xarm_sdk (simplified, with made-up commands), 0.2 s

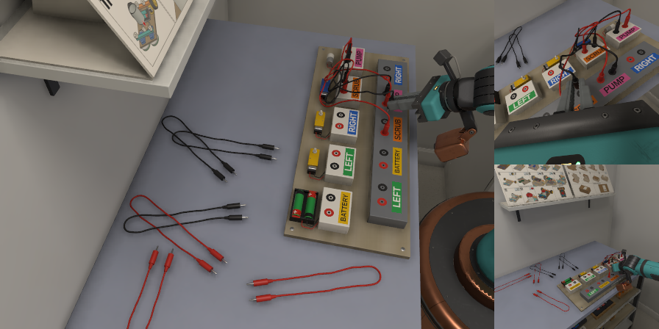R 445 -186 110, 63 -49 -61, -61 -79 1, 11. Camera 797 587 852, -1 -63 -78, -100 1 0
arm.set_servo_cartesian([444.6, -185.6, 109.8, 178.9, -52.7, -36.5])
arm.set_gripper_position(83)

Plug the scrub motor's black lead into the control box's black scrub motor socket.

arm.set_servo_cartesian([443.6, -185.5, 91.0, 179.4, -53.7, -35.4])
arm.set_gripper_position(2)
